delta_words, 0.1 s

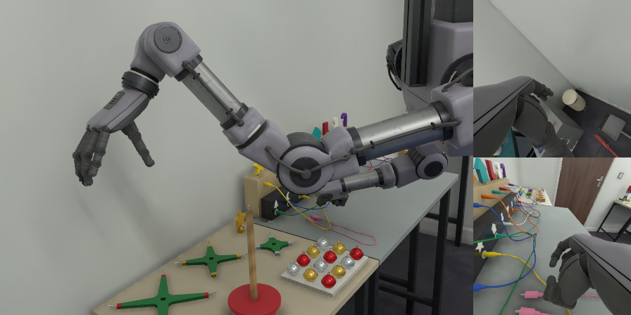R 257 744 1570, -19 91 37, 90 0 45, 6, tips 15 32 108, 22 62 109, 5 43 74, -11 40 66, -27 38 60. L -228 308 843, 6 99 -9, 86 0 51, 96, tips 15 12 123, 26 -105 124, 5 -106 125, -16 -106 122, -40 -102 103. Base. Camera 806, -2 34 94, 100 6 0

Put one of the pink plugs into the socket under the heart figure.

R left 6 down 24 near 13 tipaway 1 tipleft 1t500499500i500500500m500500499r500500500l500499499 L right 0 tipaway 0
